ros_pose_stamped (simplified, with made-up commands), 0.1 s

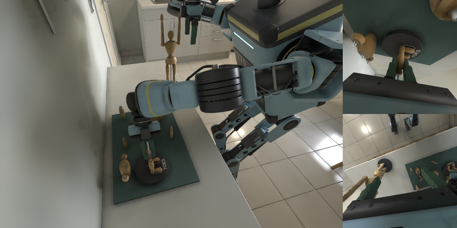R 349 -110 371, 0 0 -100, 0 100 0, 110. L 568 277 82, -7 57 -82, -99 -13 0, 17. Base. Camera 530 634 629, -9 -72 -69, -99 13 0
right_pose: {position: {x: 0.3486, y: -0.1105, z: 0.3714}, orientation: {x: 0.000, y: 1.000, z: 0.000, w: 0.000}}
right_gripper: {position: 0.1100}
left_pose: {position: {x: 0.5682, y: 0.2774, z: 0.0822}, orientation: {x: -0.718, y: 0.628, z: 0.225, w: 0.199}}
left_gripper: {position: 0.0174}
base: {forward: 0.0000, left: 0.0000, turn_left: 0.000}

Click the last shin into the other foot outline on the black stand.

right_pose: {position: {x: 0.3487, y: -0.1106, z: 0.3713}, orientation: {x: 0.000, y: 1.000, z: 0.000, w: 0.000}}
left_pose: {position: {x: 0.5681, y: 0.2775, z: 0.0782}, orientation: {x: -0.718, y: 0.628, z: 0.224, w: 0.199}}
left_gripper: {position: 0.0004}
